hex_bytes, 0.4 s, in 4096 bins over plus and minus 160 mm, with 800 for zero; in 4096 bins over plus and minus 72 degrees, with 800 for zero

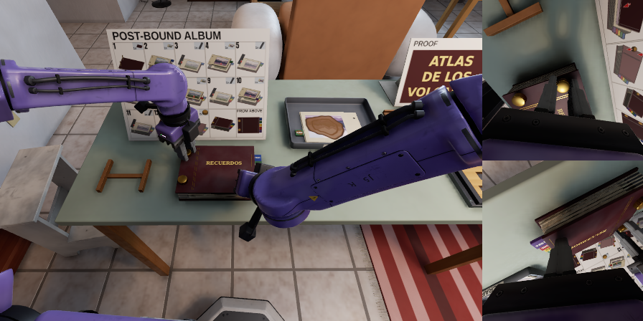R 17 482 298, -23 76 61, -95 -32 5, 0. L -145 485 391, 0 100 1, 52 -1 86, 23. Base. Head 4 53. Camera 545, 0 80 60, 100 0 0

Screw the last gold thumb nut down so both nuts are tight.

800800800800800800FF88068058037FE7FCD37DC1800800800800800
